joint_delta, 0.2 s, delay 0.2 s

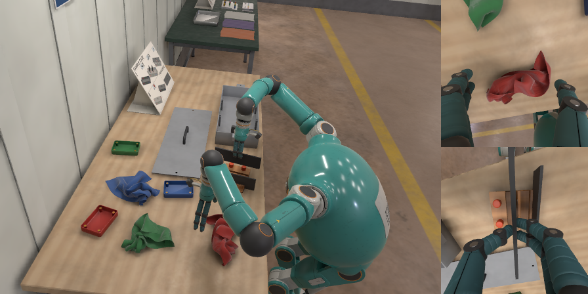R joints 140 54 -76 112 116 -92 -6, 407 -37 145, 0 0 -100, -9 100 0, 0, tips 0 -9 144, 12 8 146, -12 8 146. L joints 131 105 -79 123 -66 98 -42, 399 332 133, 0 0 -100, 0 -100 0, 126, tips 0 75 145, 12 -74 147, -12 -74 147. Torso joints 336. Base. Camera 99 1205 1087, 25 -77 -58, -93 -36 8

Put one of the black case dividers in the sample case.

R507627513556538467455500t500527484i500480490m500479489 L501500501500501501500500 B500500500
